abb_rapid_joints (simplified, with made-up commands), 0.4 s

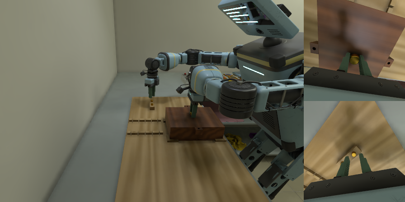R joints 111 41 -92 71 90 -86 -119, 605 -318 77, 0 1 -100, -51 -86 -1, 30. L joints 111 16 -89 106 87 -89 89, 415 -1 100, 1 -3 -100, -1 -100 3, 27. Torso joints 436. Base. Camera 663 809 511, -5 -92 -39, -100 5 2
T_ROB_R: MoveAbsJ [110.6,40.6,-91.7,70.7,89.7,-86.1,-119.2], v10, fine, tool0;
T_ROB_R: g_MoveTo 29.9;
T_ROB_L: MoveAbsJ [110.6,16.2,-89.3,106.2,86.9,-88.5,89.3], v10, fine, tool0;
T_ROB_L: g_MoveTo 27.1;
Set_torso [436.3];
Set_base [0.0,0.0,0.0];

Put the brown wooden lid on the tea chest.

T_ROB_R: MoveAbsJ [110.6,40.5,-91.7,70.6,89.7,-86.1,-119.2], v10, fine, tool0;
T_ROB_L: MoveAbsJ [110.4,14.5,-90.0,104.3,87.0,-89.8,89.8], v20, fine, tool0;
T_ROB_L: g_MoveTo 18.4;
Set_base [0.0,0.2,0.0];
